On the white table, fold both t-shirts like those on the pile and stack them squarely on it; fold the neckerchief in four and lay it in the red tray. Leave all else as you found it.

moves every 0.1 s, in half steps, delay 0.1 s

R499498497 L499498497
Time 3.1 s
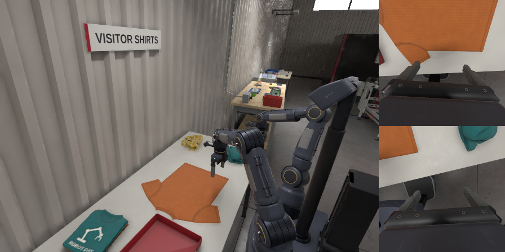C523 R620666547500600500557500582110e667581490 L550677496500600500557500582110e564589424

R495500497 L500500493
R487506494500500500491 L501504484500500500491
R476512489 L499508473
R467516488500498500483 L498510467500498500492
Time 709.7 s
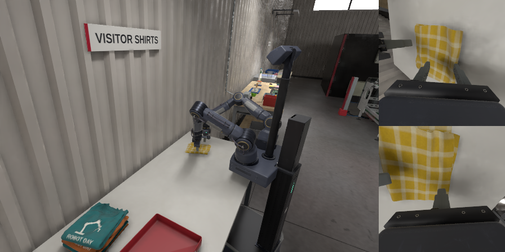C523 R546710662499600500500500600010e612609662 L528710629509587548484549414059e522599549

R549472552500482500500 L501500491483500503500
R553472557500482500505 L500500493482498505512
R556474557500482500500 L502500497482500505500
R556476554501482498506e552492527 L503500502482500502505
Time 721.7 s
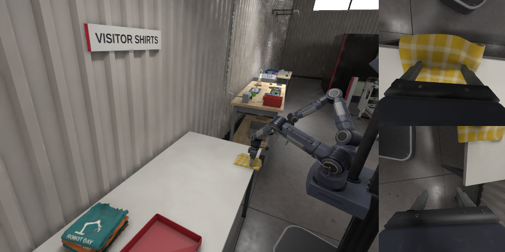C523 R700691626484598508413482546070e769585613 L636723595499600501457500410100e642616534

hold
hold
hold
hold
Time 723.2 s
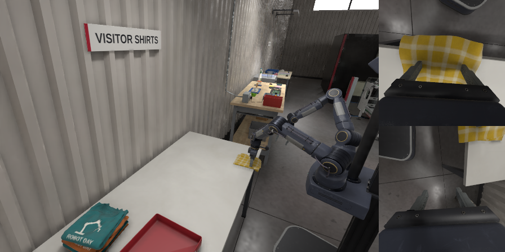C523 R699691626484598508413482546070e770585613 L635723595500600500457500410100e642615534

R497500493500500507500 L501478498
R496500492501500510500 L499472497
R496500492500500514500 L499468497506500502500
R494502491499500516500 L499462497512498501500
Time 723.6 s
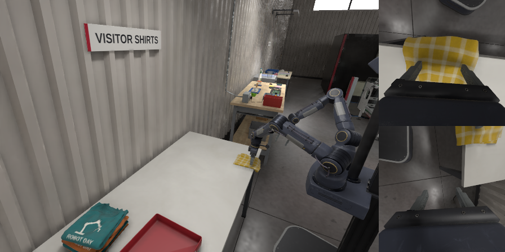C523 R698692625475597508415475546070e772585613 L635716595499600503457503410100e642611532

R492504490499502516500 L501462498518492498500
R489504491498502518500 L501462498523484494500
R489504488498502518500 L502464494526480493500
R491504489499502519500 L501466491524478492500
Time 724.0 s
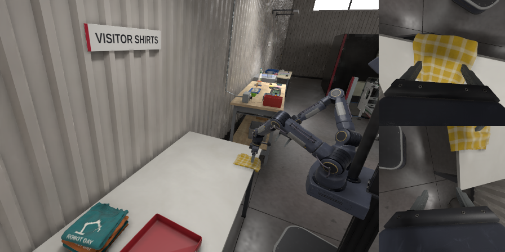C523 R696693624463593507419465547070e774585613 L636709595501598520469519407100e639602524

R489506488499502519500 L504468486524478492500
R489508488498502518500 L508468481523476491500
R489508488498502518500 L510468478523476491500
R489508488498504518510 L511468476520476492480
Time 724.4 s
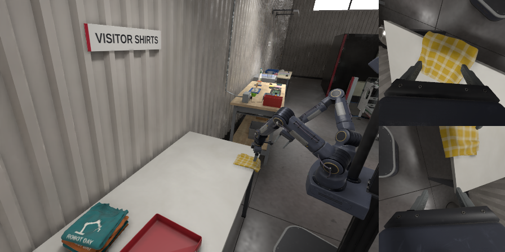C523 R693694622453588506425456549070e775586613 L637703592502594535485535408100e638593515

R487512484499504516500e443476484 L513472473520476492500
R487510484499502516500e412460466 L513476473519476493500
R488506482498502518500e409466464 L514480471517474492500
R490504486499504516500e424482473 L516482472517474492500
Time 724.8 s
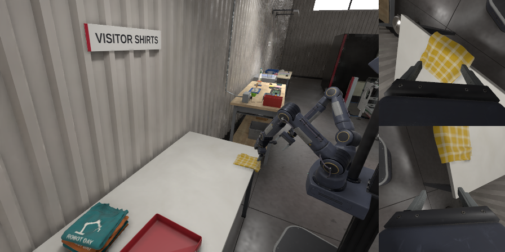C523 R690697619442581506432448551080e760579608 L640698586500588548504548412084e642585509

R489506491502506516500e442498490 L518486473516474494500
R487508491502506516500e459512504 L515492474516474494500
R486512488502506516500e467520509 L516498477513474494500
R486512486502504516500e469522511 L516502477513474494500
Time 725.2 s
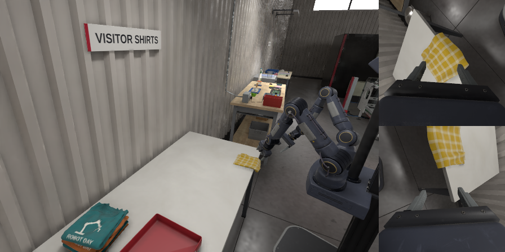C523 R688699617433574509441440554080e750581607 L643696581494582557523557421080e651578511

R485514483503504514500 L517506475511474495500
R483516482501504513500 L519508472509476497500
R482516483501504513500 L519512472508478498500
R482516483503504514500 L520514473507478500500
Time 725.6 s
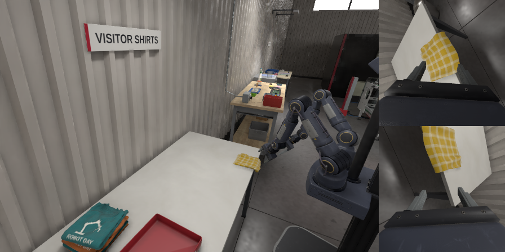C523 R684702614427567512449434555080e743586610 L646698576485577561538562431080e658577517

R482518481504502512500 L519516474506478502500
R482518481505502511500 L518516476505480503500
R482518483505502511500 L516518477504482505500
R483518482505502511500 L514518478504482508500
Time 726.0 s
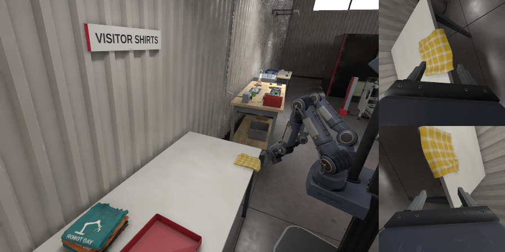C523 R680706610422560515455428553080e736594613 L650701571474575561547565440080e666580527

R482518483508504510500 L513518484505484511500
R482520483511504509500 L511520488505484511500
R484520484511502509500 L506520492506484513500
R486518486511502509500 L501520496507486514500
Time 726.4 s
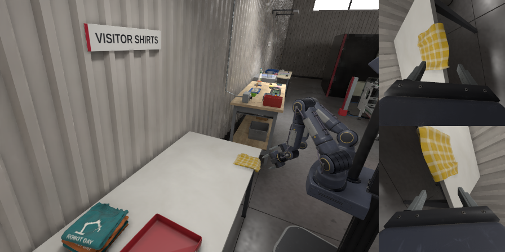C523 R676711607418553520462422549080e728604614 L652706569461570560548571449080e675587537

R487518487513502509500 L501520498508488517500
R487518487513502509500 L499522497508488517500
R486520488516500508500 L501524498508488520500
R486520488516500508500 L501524498508488520500
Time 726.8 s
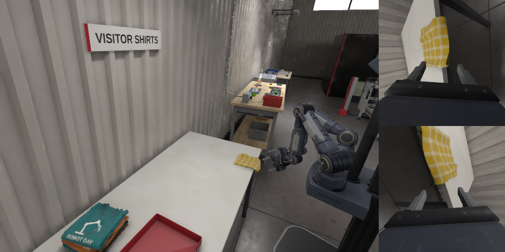C523 R673715605415546526467415542080e721614615 L652710568447560560542580457080e683598548

R486520488518500509500 L501526498510486521500
R488520489521500509500 L499528497513486521500
R488520489521500509500 L498530499513488521500
R489520488522500510500 L498530499514488522500
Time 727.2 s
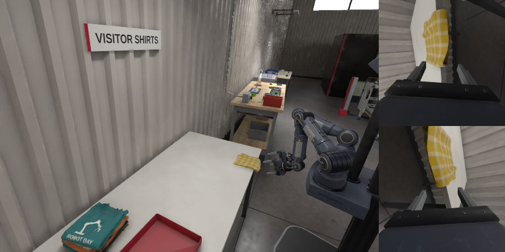C523 R670720603412536532473408529080e715626613 L652717569434546559533589468080e692614556

R489520491522500510500 L498530499516486523500
R491520492522500510500 L498530499517484521500
R493516493519498511500 L498526499518486519500e515576510
R494514494518498509500 L498522499517488518500e510564507
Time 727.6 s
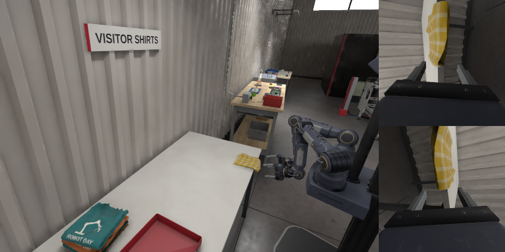C523 R668724601410524536480403514080e711639611 L651723569422528556521596482080e698632559

R495510497514500507500 L498514499513490513500e503550502
R498508496511500505500 L500512500511492509500
hold
hold
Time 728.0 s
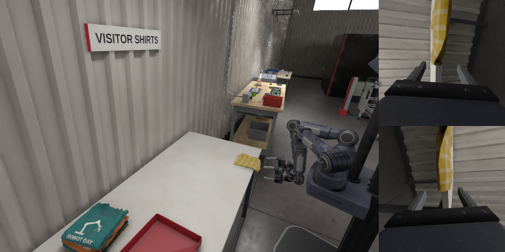C523 R667726601409518537484402506080e709644609 L651726569417518553515598490080e699640559

R499498497 L499498497500500500500
hold
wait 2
R498498499500500500485 L500500500502500501485
R496500499501500503500 L497500501
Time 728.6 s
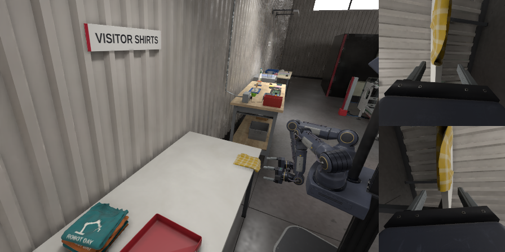C523 R667726601409518537483402507080e709644609 L651726569417517553515598491080e699640559

R492500502 L492500502501500503500
R489500502501500503500 L491500503
R489500502 L491500503502500501500
R490500501501500503500 L491500503503500502500
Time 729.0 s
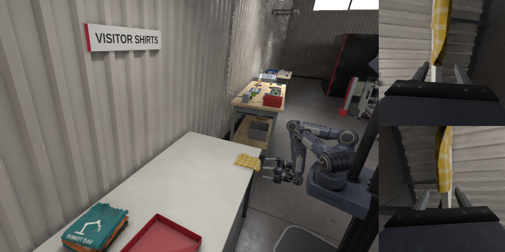C523 R665726602409516537485401506065e709645609 L649726570417516553513599491065e698641559

R490500501502500504500 L491500503
R489500502 L491500503502500504500
R491498503502500501500 L491500503
R491498503501500503500 L489500502501500503500
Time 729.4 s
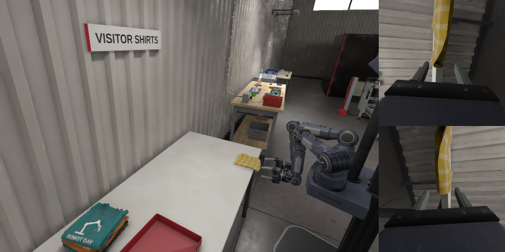C523 R663726603408514537487401505065e709646609 L647726571416513553511599493065e698643559

R489500502502500504500 L491500503501500503500
R489500502502500504500 L491500503502500504500
R489498502 L491500503
R490500501501500503500 L489500502503500502500
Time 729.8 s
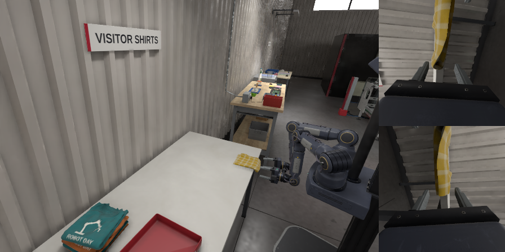C523 R660726604408511538490401504065e708647608 L645727572416511553509599494065e697644559

R489500502502500504500 L489500502
R491500503 L491498503502500504500
R491498503501500503500 L491498503
R491498503501500503500 L491498503
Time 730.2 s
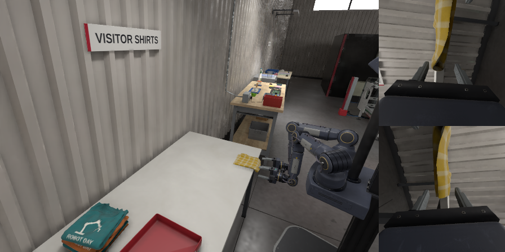C523 R658727605408509538492400503065e708648608 L642727573416508553507600495065e696646559

R491498503 L491498503502500501500
R491498503502500501500 L491498503
R491496503 L492500502502500501500
R491496503501500503500 L491498503501500503500
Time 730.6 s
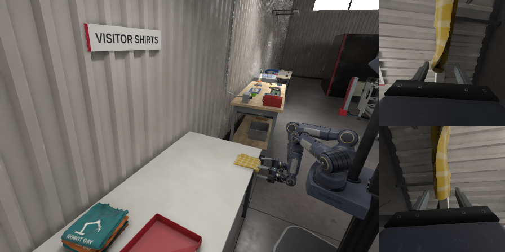C523 R656727606408508538493400503065e708648607 L640727575416507553506600496065e695646559

R491496503501500503500 L491498503501500503500
R491498503501500503500 L489498502502500501500
R491498503 L489498502502500501500
R491498503502500501500 L491496503
